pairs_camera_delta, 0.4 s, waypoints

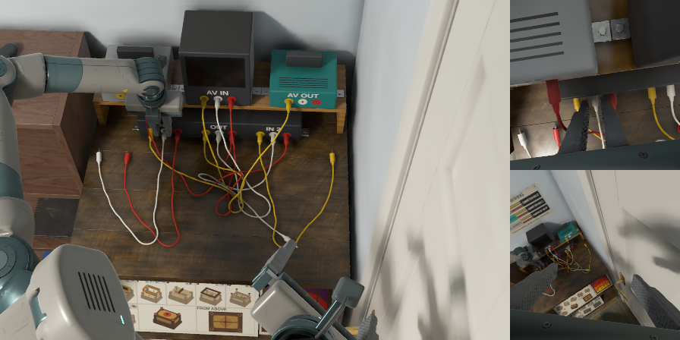R 92 149 922, 23 -19 95, 73 68 -4, 128. L -234 -100 1842, 2 41 91, 100 4 -3, 20. Base. Camera 1527, -1 -56 -83

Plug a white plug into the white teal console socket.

R: position x=+0 y=+0 z=+0 | L: position x=-13 y=-39 z=-96 rotation rx=-0.6 ry=-4.1 rz=+2.9 grip=-3 | base forward=+0 left=+0 turn_left=+0.0
